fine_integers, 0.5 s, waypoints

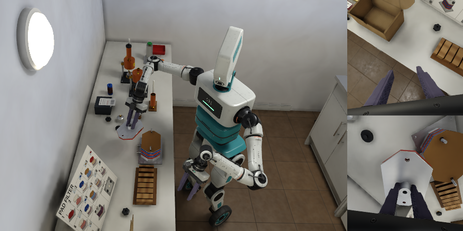R 506 -271 191, 38 14 -91, -36 93 0, 29. L 509 301 204, 41 5 -91, 13 -99 0, 60. Base. Camera 1138 945 1553, -46 -58 -68, -82 56 7
50563,-27051,19097,-4941,26854,1011,2929,50922,30097,20446,-30415,-1975,-6494,6021,0,0,0

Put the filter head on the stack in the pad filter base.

42115,-18124,17545,-11467,24966,2447,0,50890,30114,20450,-30413,-1976,-6503,6021,-1,-8,0
